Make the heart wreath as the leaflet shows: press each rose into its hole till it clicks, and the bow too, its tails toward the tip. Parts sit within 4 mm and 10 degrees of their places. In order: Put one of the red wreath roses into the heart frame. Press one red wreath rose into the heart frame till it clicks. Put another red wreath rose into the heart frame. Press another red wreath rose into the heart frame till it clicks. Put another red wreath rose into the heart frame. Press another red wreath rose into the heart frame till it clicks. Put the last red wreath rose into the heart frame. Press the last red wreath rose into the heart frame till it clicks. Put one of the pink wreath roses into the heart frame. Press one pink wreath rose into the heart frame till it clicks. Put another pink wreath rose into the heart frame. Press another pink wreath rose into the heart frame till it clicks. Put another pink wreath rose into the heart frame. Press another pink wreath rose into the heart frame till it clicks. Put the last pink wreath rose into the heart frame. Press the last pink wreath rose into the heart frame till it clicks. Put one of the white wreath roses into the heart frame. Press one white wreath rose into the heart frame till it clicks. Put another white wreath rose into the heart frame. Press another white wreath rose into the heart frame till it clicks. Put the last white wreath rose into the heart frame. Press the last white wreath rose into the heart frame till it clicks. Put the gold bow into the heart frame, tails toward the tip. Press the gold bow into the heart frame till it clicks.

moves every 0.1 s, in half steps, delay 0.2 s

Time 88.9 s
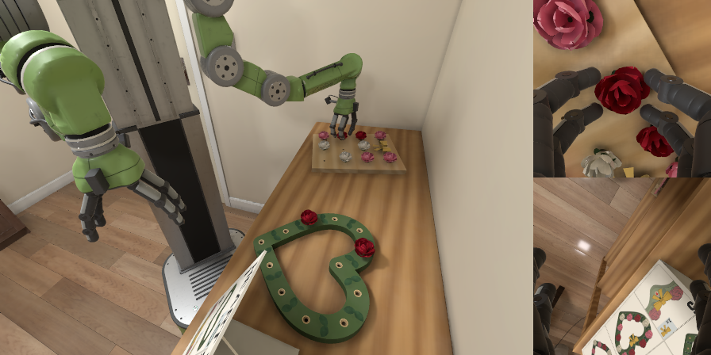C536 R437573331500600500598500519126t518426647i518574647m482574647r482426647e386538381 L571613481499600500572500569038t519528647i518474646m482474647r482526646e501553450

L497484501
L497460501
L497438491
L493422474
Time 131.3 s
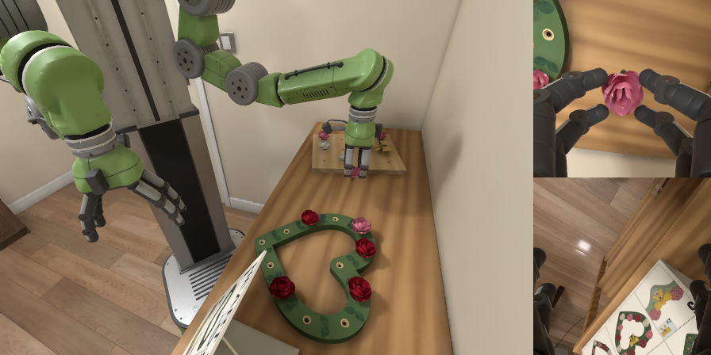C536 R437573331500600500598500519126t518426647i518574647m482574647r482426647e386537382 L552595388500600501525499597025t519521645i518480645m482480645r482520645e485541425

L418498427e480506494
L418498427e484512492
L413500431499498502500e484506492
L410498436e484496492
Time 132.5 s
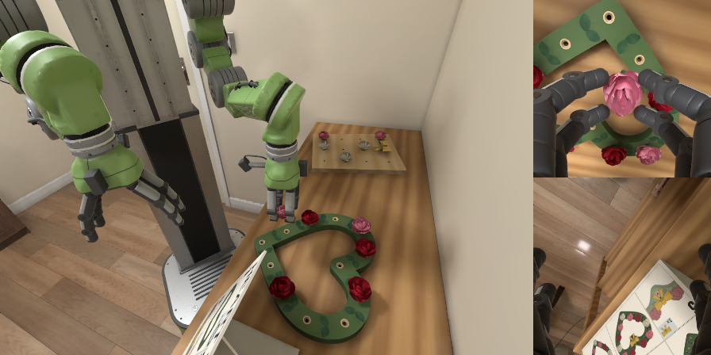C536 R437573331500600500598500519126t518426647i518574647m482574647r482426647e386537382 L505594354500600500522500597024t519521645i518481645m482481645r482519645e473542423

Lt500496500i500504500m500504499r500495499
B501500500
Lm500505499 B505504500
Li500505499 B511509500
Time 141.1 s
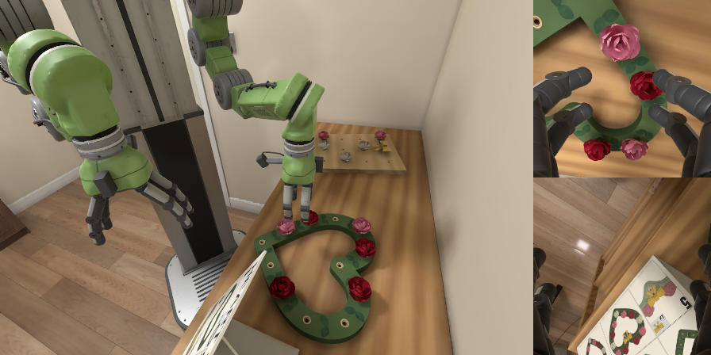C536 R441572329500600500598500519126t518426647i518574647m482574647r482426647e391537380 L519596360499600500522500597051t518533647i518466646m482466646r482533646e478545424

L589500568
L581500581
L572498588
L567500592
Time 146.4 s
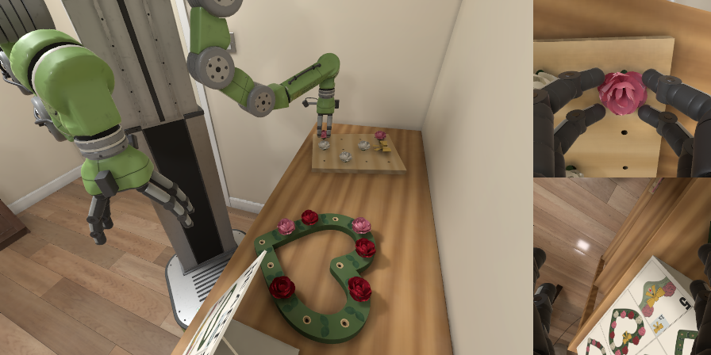C536 R442573329500600500598500519126t518426647i518574647m482574647r482426647e391537380 L553611485500600500522500597030t518524646i518477645m482477645r482523645e489558443

L516444446500504500500
L525478414499504502500
L528496399499506502500
L527498396498506499500
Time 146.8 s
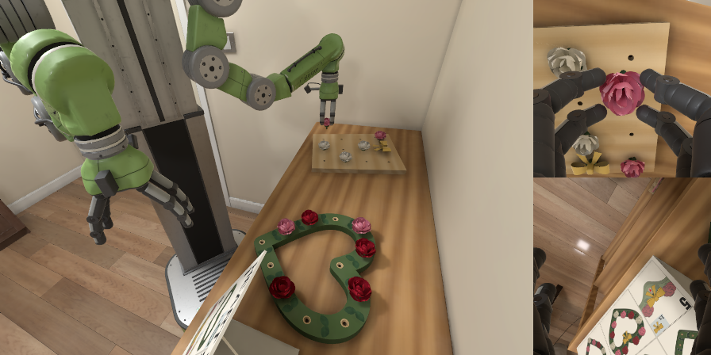C536 R442572329500600500598500519126t518426647i518574647m482574647r482426647e391537380 L555596479500600501524499597028t518522646i518478645m482478645r482522645e489552442

L525498397498506499500
L520498396497508501500
L514498394497508501500
L510498394498506499500
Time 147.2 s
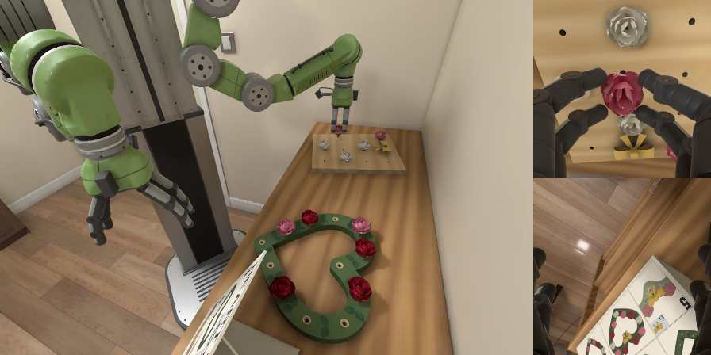C536 R442573329500600500598500519126t518426647i518574647m482574647r482426647e391537380 L562596454500600501529499596025t518521645i518479645m482479645r482521645e489550436

L505498393498506499500m500505499e503500481
L501498396498508499500e506500480
L497498395498508499500e504496479
L490498395497508501500e504494479
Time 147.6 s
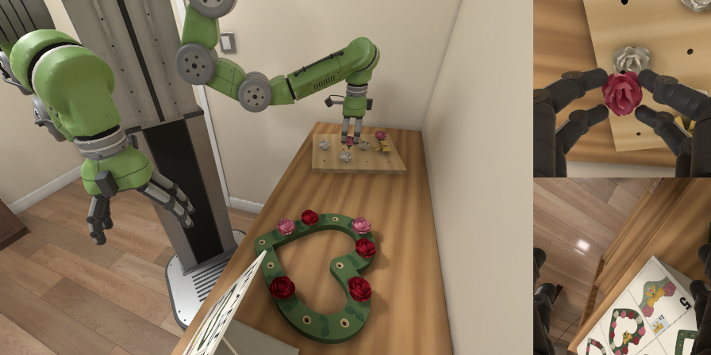C536 R442573329500600500598500518126t518426647i518574647m482574647r482426647e391538380 L565595430500600501534499594024t518520645i518480645m482480645r482520645e490550432

L481498397497508501500e501496479
L476498398497508501500e500498478
L469496398498508499500
L463496399498508499500
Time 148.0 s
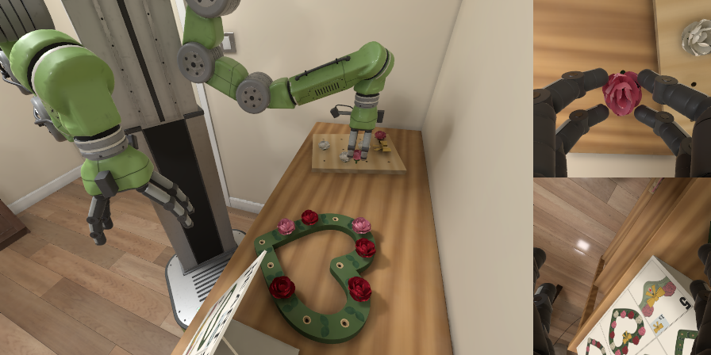C536 R442573329500600500598500519126t518426647i518574647m482574647r482426647e391537380 L563595410500600501539499592024t518520645i518480645m482480645r482520645e490549428

L455498404497508501500
L450496408497508501500
L443498412499508502500
L436498415499508502500
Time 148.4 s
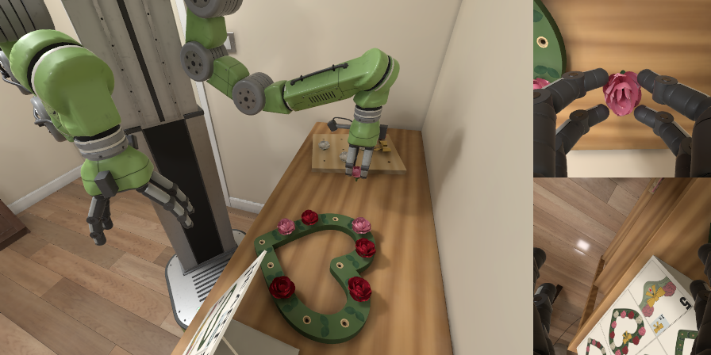C536 R442573329500600500598500519126t518426647i518574647m482574647r482426647e391537380 L556595387500600501544499590023t518520645i518481645m482480645r482520645e489548423

L431498419497508501500
L429498422497508501500
L423496428500508500500
L419496430500506500500
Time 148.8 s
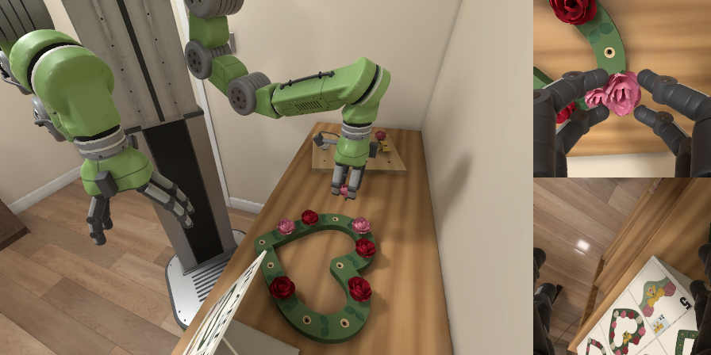C536 R442573329500600500598500519126t518426647i518574647m482574647r482426647e391537380 L541595366500600500550500586023t518520645i518481645m482481645r482519645e486546418

L416498435499506502500
L414498439497508501500e485500483
L410498444497508501500e485502483
L410498448499506502500e485498483
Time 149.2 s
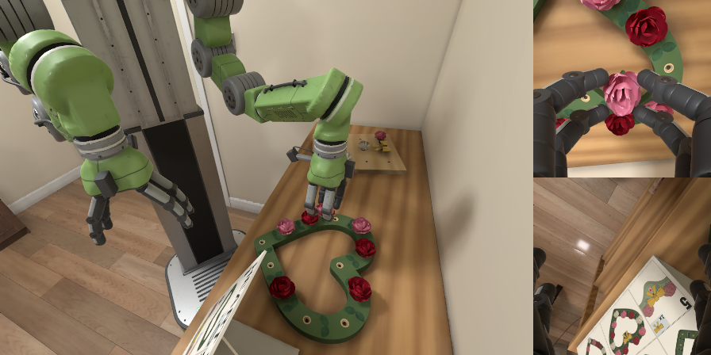C536 R442573329500600500598500519126t518426647i518574647m482574647r482426647e391537380 L523594351500600501555499584023t518520645i518481645m482481645r482519645e482545414

L414496453499506502500e486494481
L421498460499506502500i501504499e486494481
L436500470499504502500i501504499e488496485
L449498479499504502500i501504499e492498487
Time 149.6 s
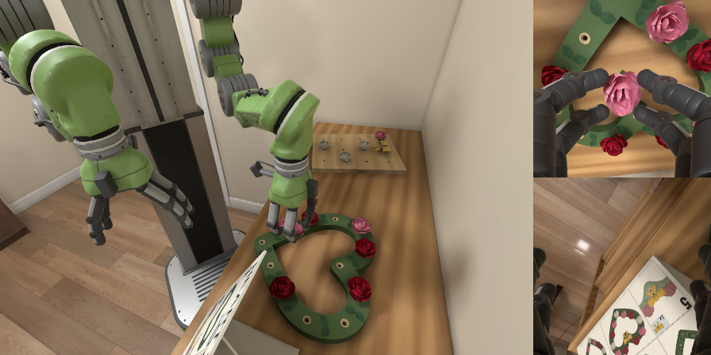C536 R442573329500600500598500519126t518426647i518574647m482574647r482426647e391537380 L504594339501600501559499581023t518520645i518481645m482481645r482519645e479544410

L472498489i501504499
Li501504499m501504499
Li501504499m501504499
Li501504499m501504499
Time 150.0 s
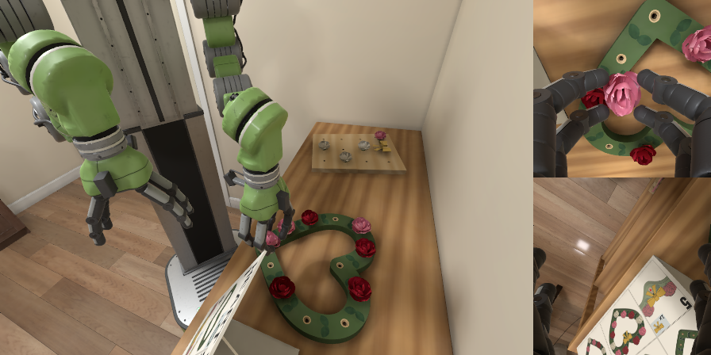C536 R442573329500600500598500519126t518426647i518574647m482574647r482426647e391537380 L495594335500600501561499579023t518520645i518481645m482481645r482519645e478544408

Li501503499m501504499r501495499
Li501503499m501504499r501495498
Li501503499m501504499r501496499
L501498503i501504499m501505499r501496499
Lt500501500i501500500m501501500r501501500
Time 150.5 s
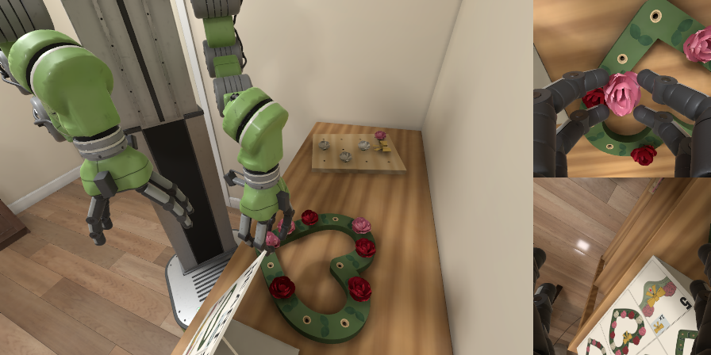C536 R442573329500600500598500519126t518426647i518574647m482574647r482426647e391537380 L496594335500600500561500580023t518520645i518481645m482481645r482519644e478544409

Li501500500m501501500r501500500
Li501500500m501501500r501500500
Lt500495499i501504500m501505499r501495499
L498508503i501504500m501505499r501494499
L497526505i501504500m501505499r501495499
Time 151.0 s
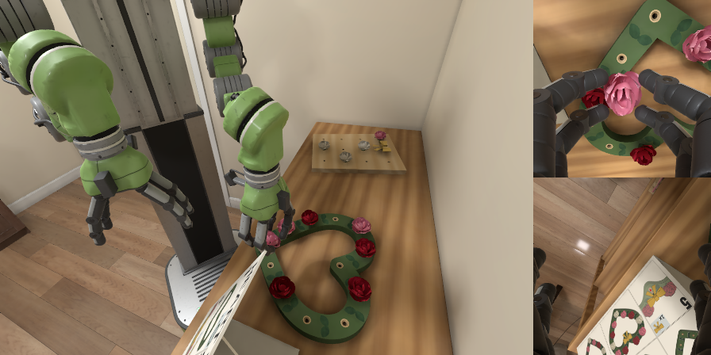C536 R442573329500600500598500519126t518426647i518574647m482574647r482426647e391537380 L496594335500600500561500580024t518521645i518480645m482481645r482520645e478544409

L494542506i501505499m501505499r501495499
L491554506t500497500i501505499m501505499r501496499
L494554506i501505499m501505499r501496499
L497544505i501505498m501505498r501496499
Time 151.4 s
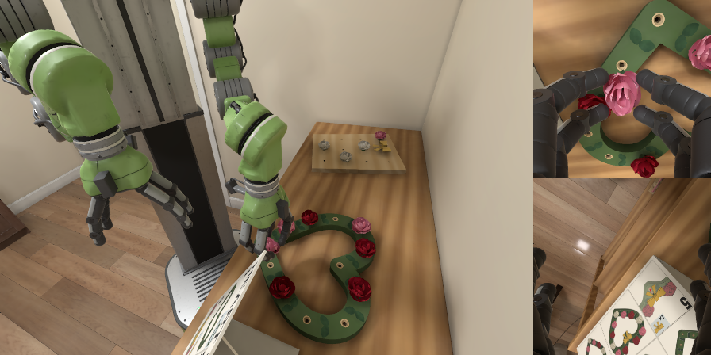C536 R442573329500600500598500519126t518426647i518574647m482574647r482426647e391537380 L495603335500600500561500580023t518519645i518481646m482481646r482519645e477547410

L499534502t500496498i501506498m501506498r501494498
L499528502i501505498m501506498r501494498
L501520503i501505499m501505499r501494499
Li501505498m501506498r501494498
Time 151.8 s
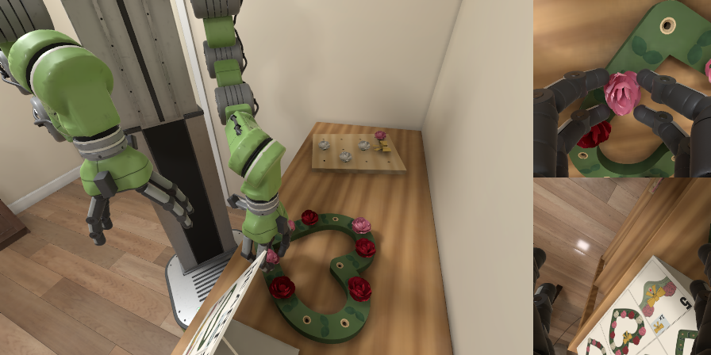C536 R442573329500600500598500519126t518426647i518574647m482574647r482426647e391537380 L494611336500600501561500580022t518519645i518481645m482481645r482519645e477550411

Li501505498m501506498r501495498
Lt500495499i501507498m501507498r501494498
Li501507498m501507498r501494498
Lt500498499i501503499m501504499r501497499
Lt500501500i500499500m500499500r500500501
Lr500501500
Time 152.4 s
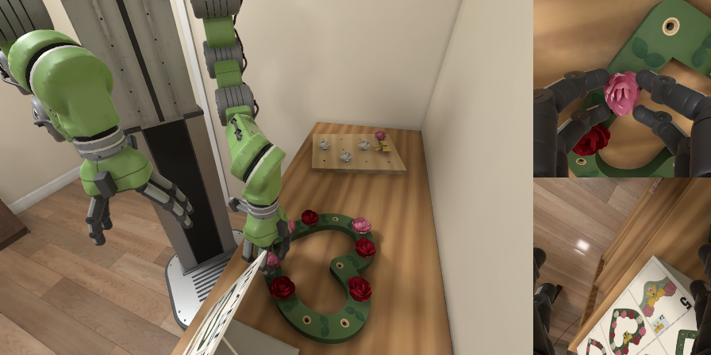C536 R442573329500600500598500519126t518426647i518574647m482574647r482426647e391537380 L495612336500600500561500580022t519519645i518481645m482481645r482519645e477551411

Lt500502500i500498500m500498500r500502500
Lt500503500i500498500m500498500r500502500
Lt500503500i500497500m500497500r500503500
Lt500509501i500490501m500490501r500509501
Lt500509501r500510501
Lr500508501
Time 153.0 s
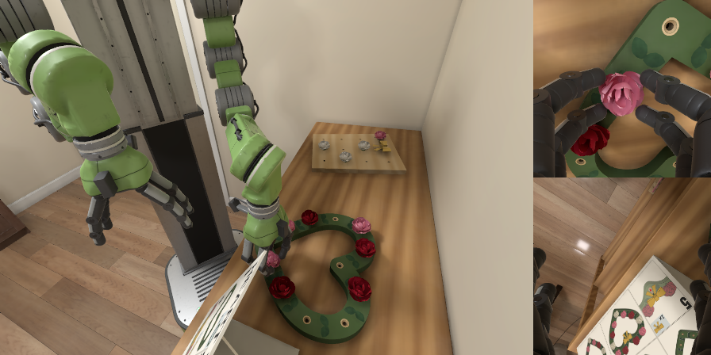C536 R442573329500600500598500519126t518426647i518574647m482574647r482426647e391537380 L495612336500600500561500580033t519524646i518476646m482476646r482523646e477551411

Li500496500
Lm500498500r500502500
Lt500501500r500502500
L499492502
L499480502
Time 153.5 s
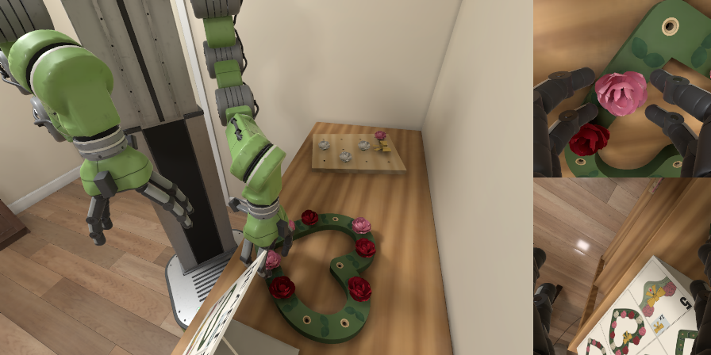C536 R442573329500600500598500519126t518426647i518574647m482574647r482426647e391537380 L495612336500600500561500580047t519531646i518468646m482469646r482531646e477551411

L499474502
L499474502
L499482502
hold
